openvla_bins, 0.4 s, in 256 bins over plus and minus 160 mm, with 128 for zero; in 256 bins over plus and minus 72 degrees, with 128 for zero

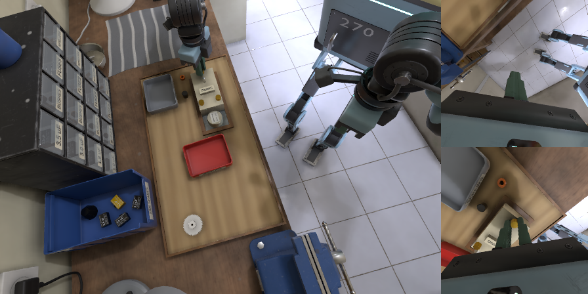R -63 -250 709, 8 36 93, 36 -88 30, 15. L 260 -42 468, 9 35 93, 58 -78 24, 0. Base. Camera 1532, -9 -34 -93

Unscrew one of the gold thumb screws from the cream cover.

128 128 128 121 97 47 25 128 128 128 128 128 128 0 128 128 128
